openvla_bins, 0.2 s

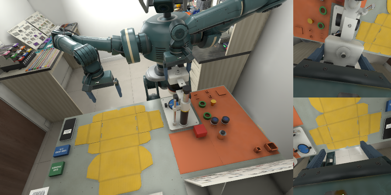R -178 -3 618, 14 67 73, -98 21 0, 110. L 146 -108 656, 14 68 72, -98 21 -1, 94. Base. Camera 667, -14 -67 -73

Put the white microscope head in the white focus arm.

128 128 128 128 128 128 255 128 130 131 128 128 128 194 128 128 128
